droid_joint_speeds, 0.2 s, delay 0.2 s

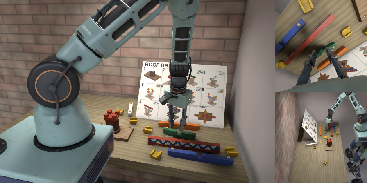R joints 66 46 37 114 -52 25 -147, 444 -267 76, 20 -2 -98, 43 90 7, 40. Torso joints 373. Base. Camera -363 -284 524, 91 22 -35, 24 -97 0

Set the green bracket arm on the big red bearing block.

[-0.17, 0.00, -0.11, -0.12, 0.25, 0.09, 0.50, 0.71, 0.000, 0.000, 0.000, 0.00]
